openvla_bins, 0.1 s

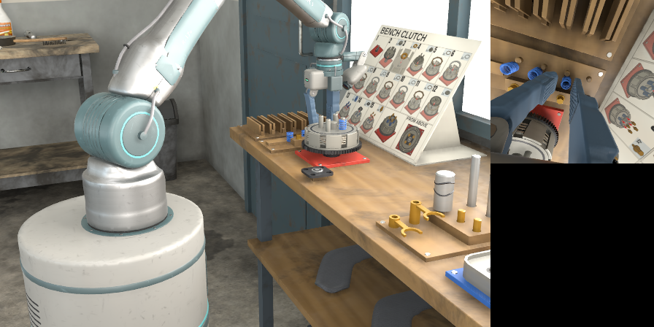R 214 -95 1580, 3 95 30, 95 -12 29, 26. Base. Camera 437, -3 -95 -31

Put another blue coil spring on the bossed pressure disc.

127 130 129 128 128 128 74 128 128 128
